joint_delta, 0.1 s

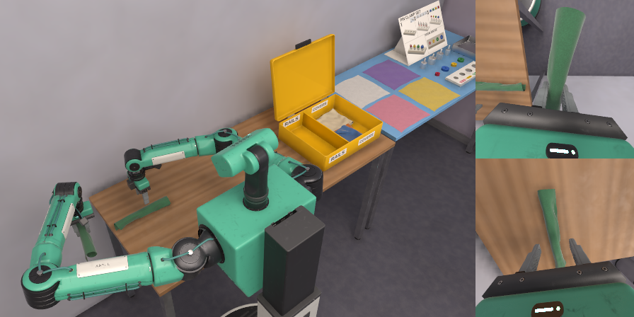R joints 84 -5 -91 61 85 -88 -22, 634 138 110, 0 -1 -100, -100 3 0, 59. L joints 114 71 -113 107 97 -86 25, 532 428 204, 1 -1 -100, 18 98 -1, 26. Torso joints 622. Base. Camera -663 620 1519, 59 -45 -67, -62 -79 -1

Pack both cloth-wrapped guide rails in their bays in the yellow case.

R488481497468490515479500 L501501502500501497513490 B500500500
